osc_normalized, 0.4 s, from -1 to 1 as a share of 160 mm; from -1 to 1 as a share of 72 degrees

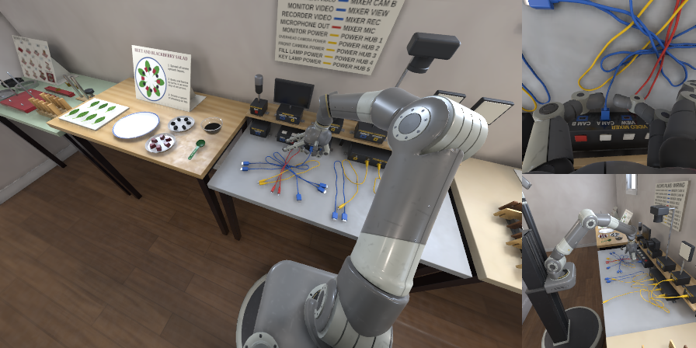R 685 121 57, 7 7 -100, 8 99 8, 12, tips 0 -19 158, 30 122 159, 0 16 160, -30 125 157. Base. Head 16 52. Camera 12 178 701, 59 17 -79, 28 -96 0

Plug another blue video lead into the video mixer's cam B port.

[-0.152, -0.068, 0.100, 0.002, 0.013, -0.236, 0.85, 0.000, 0.000, 0.000, 0.000, 0.000, 0.000, 0.000, 0.000, 0.000, 0.000, 0.000, 0.000, 0.000, 0.000, 0.000, 0.000, 0.000]
